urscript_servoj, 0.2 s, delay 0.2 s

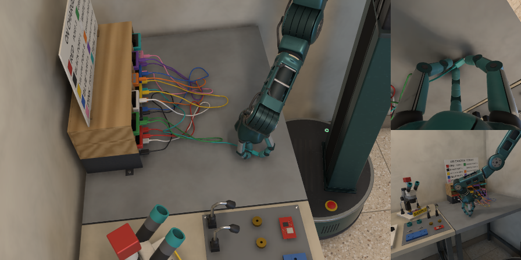R joints -70 27 45 -25 -104 -40, 249 333 16, -1 -1 -100, -35 94 0, 24, tips 0 -16 153, 26 15 153, -12 7 153. Torso joints 772. Base. Camera 245 1081 1058, 13 -61 -78, -99 -14 -6
servoj([-1.2183, 0.4782, 0.7841, -0.4368, -1.8122, -0.7001])
rq_move(214)
set_thumb([0.000, -0.016, 0.153])
set_index([0.026, 0.015, 0.153])
set_middle([-0.012, 0.007, 0.153])
set_torso([0.772])
set_base([0.000, 0.000, 0.0000])

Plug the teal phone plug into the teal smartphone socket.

servoj([-1.2188, 0.4821, 0.7743, -0.4373, -1.8082, -0.6970])
rq_move(227)
set_thumb([0.000, -0.007, 0.153])
set_index([0.028, 0.016, 0.152])
set_middle([-0.008, 0.005, 0.153])
set_base([0.000, 0.000, -0.0001])
